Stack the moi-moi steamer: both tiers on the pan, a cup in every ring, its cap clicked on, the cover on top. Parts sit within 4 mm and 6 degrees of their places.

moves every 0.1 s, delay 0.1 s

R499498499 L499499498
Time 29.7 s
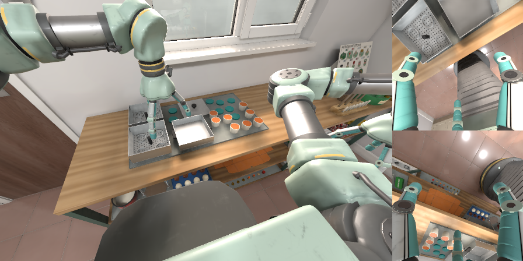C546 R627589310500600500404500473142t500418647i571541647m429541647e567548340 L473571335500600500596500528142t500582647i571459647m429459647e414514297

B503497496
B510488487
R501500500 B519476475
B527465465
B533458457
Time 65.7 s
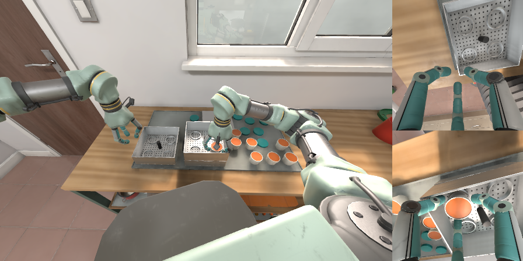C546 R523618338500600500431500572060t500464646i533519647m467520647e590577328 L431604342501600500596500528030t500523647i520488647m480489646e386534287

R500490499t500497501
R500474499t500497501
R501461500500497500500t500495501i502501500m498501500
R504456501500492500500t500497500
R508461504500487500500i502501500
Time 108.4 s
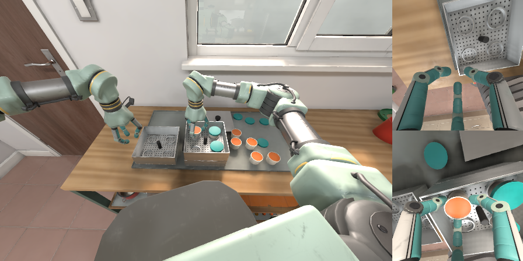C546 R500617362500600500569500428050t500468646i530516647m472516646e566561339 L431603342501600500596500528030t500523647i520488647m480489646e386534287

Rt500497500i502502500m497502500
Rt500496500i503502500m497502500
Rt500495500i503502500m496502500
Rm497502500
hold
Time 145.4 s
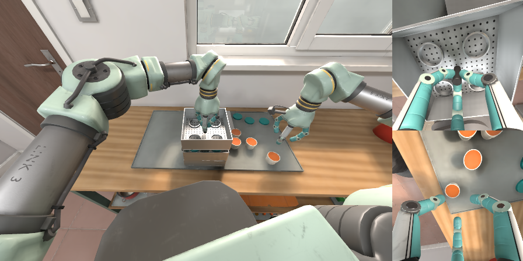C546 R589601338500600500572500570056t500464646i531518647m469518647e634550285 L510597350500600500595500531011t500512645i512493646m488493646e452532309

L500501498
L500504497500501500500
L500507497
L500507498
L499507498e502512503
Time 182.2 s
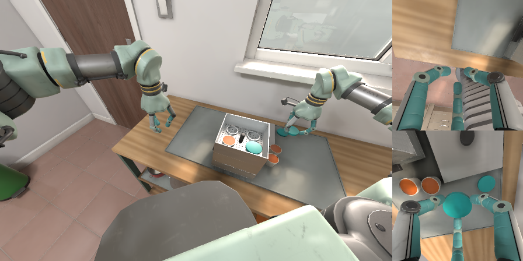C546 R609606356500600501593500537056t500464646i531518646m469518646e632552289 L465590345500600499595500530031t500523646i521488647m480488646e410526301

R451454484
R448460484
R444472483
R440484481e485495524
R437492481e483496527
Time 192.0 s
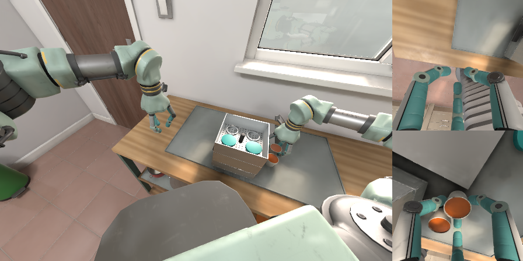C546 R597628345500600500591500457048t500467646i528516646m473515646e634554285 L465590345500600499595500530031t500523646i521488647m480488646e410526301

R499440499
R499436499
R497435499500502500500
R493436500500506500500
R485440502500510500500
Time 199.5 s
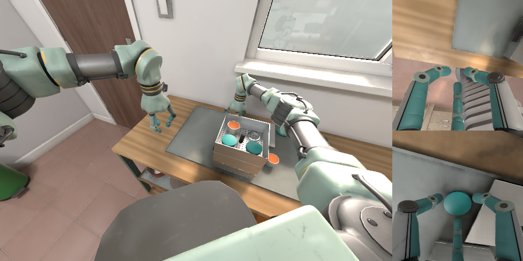C546 R559637403501600499577499437062t500461646i534519646m466520646e578569335 L466590344500600499595500530031t500523646i521488647m480488646e411526300

Rt500504500i496498500m504498500
Rt500504500i496498500m504498500
Rt500501500m504498500
Rt500502499i496498499m504498499
R499499498t500504499i494497498m505497498
hold
R499492498i495497499
R499479496
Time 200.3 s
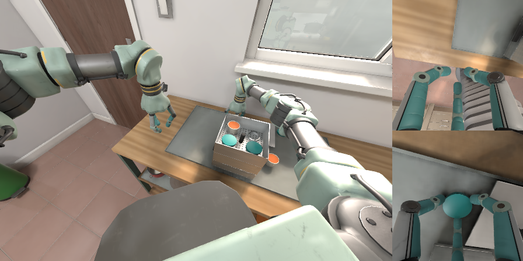C546 R559638403501600500577499437056t500464646i531518646m469518646e578569335 L466590344500600499595500530031t500523646i521488647m480488646e411526300

R498462492500502500500
R495449485500506500500
R493441480500510500500
R492438476500512500500
R491437475500513500500
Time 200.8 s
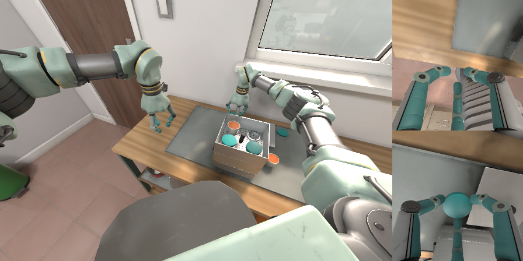C546 R557618397500600500571500430056t500464646i531518646m469518646e587559333 L466590344500600499595500530031t500523646i521488647m480488646e411526300

R491437474499513500500
R489440470499513500500e512475494
R487445465499513500500
R485457456500513500500
R482472448500512500500
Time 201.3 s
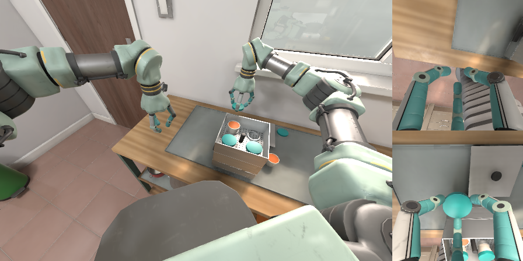C546 R552594384500600500556500417056t500464646i531518646m469518646e595548329 L466590344500600499595500530031t500523646i521488647m480488646e411526300

R480485442499512500500
R478492439499512500500
R479495443499511500500
R482497451499510500500
R487498464499507500500
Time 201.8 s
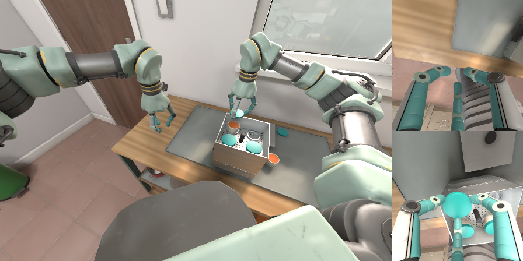C546 R544590361501600500541500409056t500464646i531518646m469518646e601549325 L466590345500600499595500530031t500523646i521488647m480488646e411526301

R493500480
R497501491
R499501497
hold
hold
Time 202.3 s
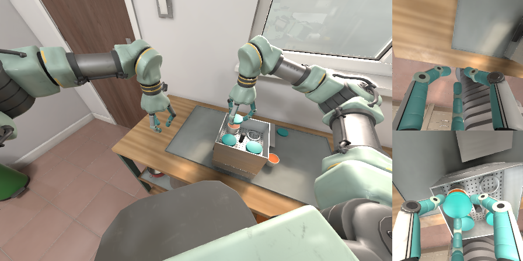C546 R542590356501600500538499408056t500464646i531518646m469518646e602550325 L466590345500600499595500530031t500523646i521488647m480488646e411526301

hold
R499508498500500501500
R499516498
R500521498
R500518498i496496499m504497500
R499513498
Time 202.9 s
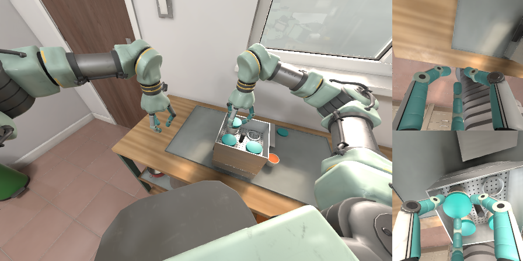C546 R542597356500600499538500408056t500464646i531518646m469518646e603554324 L466590345500600499595500530031t500523646i521488647m480488646e411526301

R499508499t500503499i497497499m503497500
R499504499t500501500i499499500m501499500
R499502499t500499500i500501500m499501499
Rt500498500i502502500m498502499
Rt500497500i503502500m497502499
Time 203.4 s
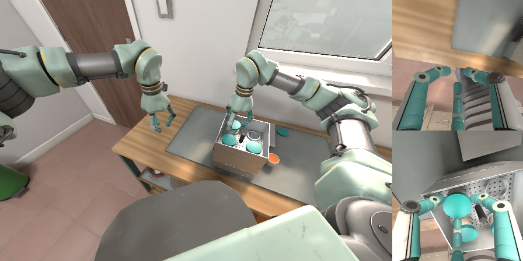C546 R542599356500600499538500408058t500463646i532518647m468518646e603556324 L466590345500600499595500530031t500523646i521488647m480488646e411526301

hold
Rt500498500i502501500m499501500
Ri501501500m499500501
Ri501501500m499500501
R500495499
R500490499
R499488499t500508500i493496500m507496500
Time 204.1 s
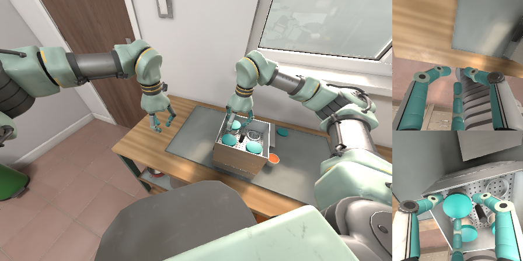C546 R542598356500600499538500408065t500460646i535520647m465520647e603555324 L466590345500600499595500530031t500523646i521488647m480488646e411526301

R499490499t500502500i497498500m503499500
Rt500506499i492496498m508496498
R499498499t500505500i496498500m505498500
R499501499t500504500
R499505499t500504501i498499501m502499501
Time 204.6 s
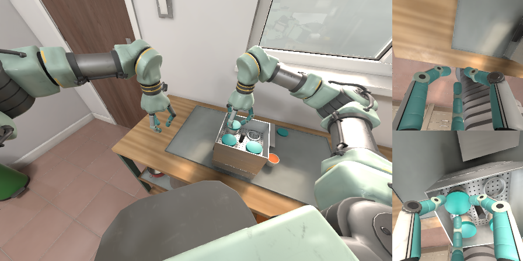C546 R542596356500600499538500408048t500468646i528516646m473516646e603554324 L466590345500600499595500530031t500523646i521488647m480488646e411526301

R500508499t500503499i496497499m504497499e499511500
R500509498t500501500i499499500m501499500
R500511499t500504499i495497499m506496499
R500512499t500508498i489494497m511494497
R500507500t500507498i490495497m509495497
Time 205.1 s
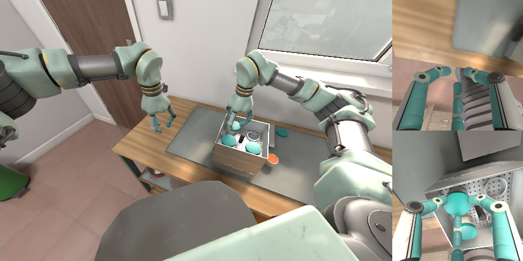C546 R542599357499600500538500408046t500470646i527515646m473515646e603557325 L466591345500600499595500530031t500523646i521488647m480488646e411527302

R500498499t500502499i496498499m504498499
R500494500t500494501i502502501m498502501
Rt500493501i504504501m495503501
Rt500493501i505504501m494504501
R499496497i503502500m496502500
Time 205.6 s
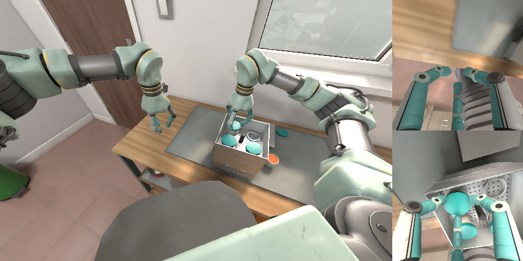C546 R542598356500600499538499408053t500465647i530517647m470517647e603556324 L466591344500600499595500530031t500523646i521488647m480488646e411526301

Rm499501500
hold
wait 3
R499499500
hold
hold
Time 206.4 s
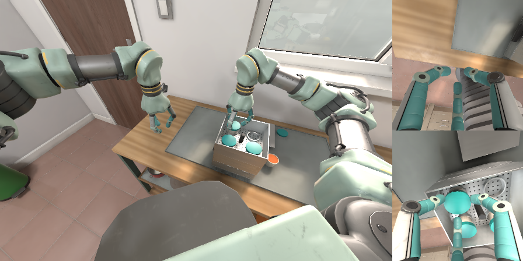C546 R542598356500600499538500408056t500464647i531518646m469518647e602556325 L466591345500600499595500530031t500523646i521488647m480488646e411526301

hold
hold
R500482498t500496500i504502500m496502500
R503467496501501500500
R512459491501505500500t500496500
R524464485501509500500
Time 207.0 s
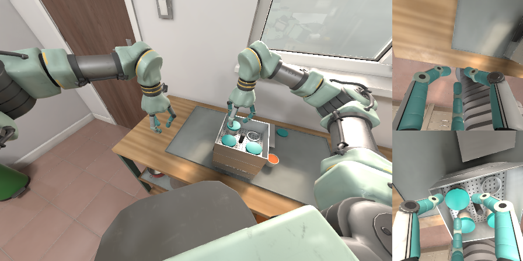C546 R544590356500600500537500407064t500460647i534519646m466520647e603551324 L466591344500600499595500530031t500523646i521488647m480488646e411526301

R539480477500513500500
R550495472500516500500
R556507468500517499500
R557511467500517499500
R557512466500517499500
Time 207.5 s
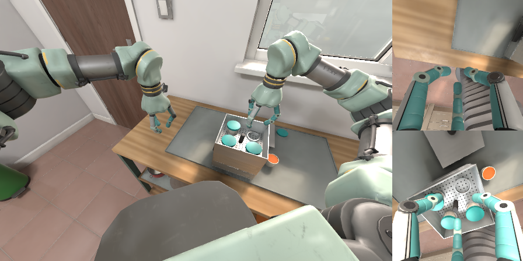C546 R564587345500600501516501401065t500459647i535520646m465520647e620551308 L466591345500600499595500530031t500523646i521488647m480488646e411526301

R557512467499517500500
R554514468499516500500
R549518472500515500500
R535531479500511500500
R520544487500507500500
